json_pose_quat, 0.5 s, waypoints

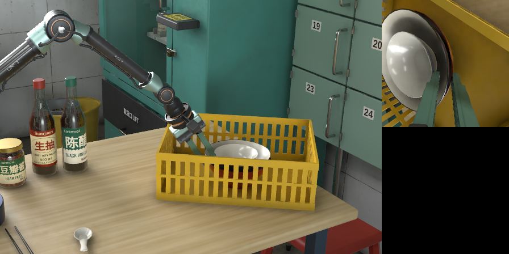R 600 -123 81, 53 -11 -84, -83 17 -54, 18. Camera -228 -1397 782, 48 79 -37, 86 -51 2
{"arm": {"position": [0.600, -0.123, 0.081], "rotation": [0.177, -0.608, 0.743, -0.217], "gripper": 0.018}}

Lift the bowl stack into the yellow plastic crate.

{"arm": {"position": [0.574, -0.118, 0.155], "rotation": [0.176, -0.608, 0.743, -0.218]}}
